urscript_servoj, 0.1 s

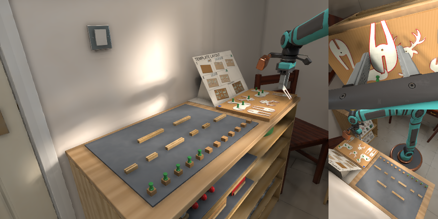R joints 38 9 95 3 74 -54, 610 -413 105, 5 2 -100, -27 96 0, 48. Base. Camera 47 574 377, 83 -43 -35, -48 -88 -6
servoj([0.6590, 0.1521, 1.6648, 0.0458, 1.2948, -0.9427])
rq_move(143)
set_base([0.000, 0.000, 0.0000])

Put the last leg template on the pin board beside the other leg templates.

servoj([0.6933, 0.2366, 1.5738, 0.0070, 1.3247, -0.9668])
rq_move(155)
